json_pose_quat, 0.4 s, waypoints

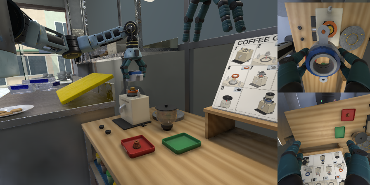R 565 -78 389, 0 0 -100, 0 100 0, 112, tips 19 -66 131, 19 66 131, -19 66 131, -19 -66 131. L 520 363 267, 0 -1 -100, 99 15 0, 71, tips 19 43 131, 19 -44 131, -19 -45 131, -19 44 131. Base. Camera 256 -387 324, 35 92 -18, 93 -36 -6
{"right": {"position": [0.565, -0.078, 0.389], "rotation": [0.001, 0.000, -1.000, 0.001], "gripper": 0.112, "thumb": [0.019, -0.066, 0.131], "index": [0.019, 0.066, 0.131], "middle": [-0.019, 0.066, 0.131], "ring": [-0.019, -0.066, 0.131]}, "left": {"position": [0.520, 0.363, 0.267], "rotation": [0.004, 0.650, 0.760, -0.005], "gripper": 0.071, "thumb": [0.019, 0.043, 0.131], "index": [0.019, -0.044, 0.131], "middle": [-0.019, -0.045, 0.131], "ring": [-0.019, 0.044, 0.131]}, "base": [0.000, 0.000, 0.000]}

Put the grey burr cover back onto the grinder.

{"right": {"position": [0.564, -0.079, 0.389], "rotation": [0.001, 0.000, -1.000, 0.000]}, "left": {"position": [0.531, 0.435, 0.236], "rotation": [0.000, 0.647, 0.763, 0.001], "gripper": 0.056, "thumb": [0.019, 0.026, 0.130], "index": [0.019, -0.020, 0.129], "middle": [-0.019, -0.018, 0.129], "ring": [-0.019, 0.020, 0.129]}}
